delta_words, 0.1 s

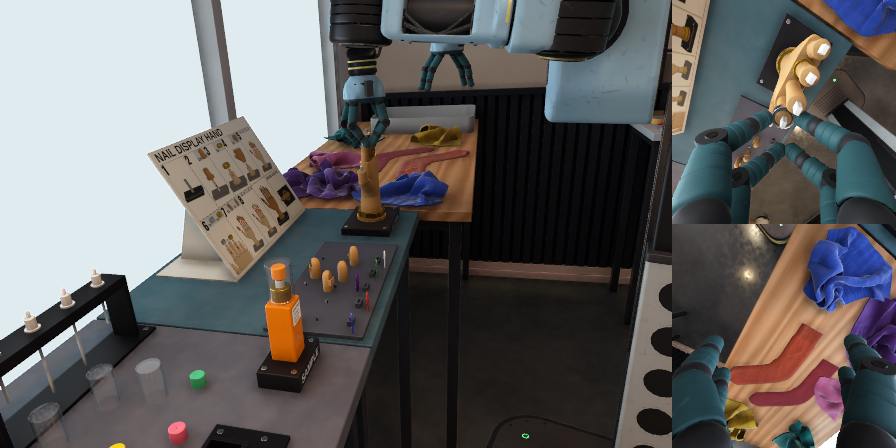R 296 157 1433, 0 100 0, -96 0 -28, 112, tips 19 -66 131, 19 66 131, -19 66 131, -19 -66 131. L 50 221 1060, 1 100 -8, 98 1 21, 19, tips 19 17 131, 19 -18 131, -19 -5 131, -19 8 130. Base. Camera 1275, -3 36 93, 100 7 0

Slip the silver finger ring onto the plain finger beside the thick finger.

L down 23 tipaway 0 close 14t500497499i500505498m500505498r500496498 B500500500
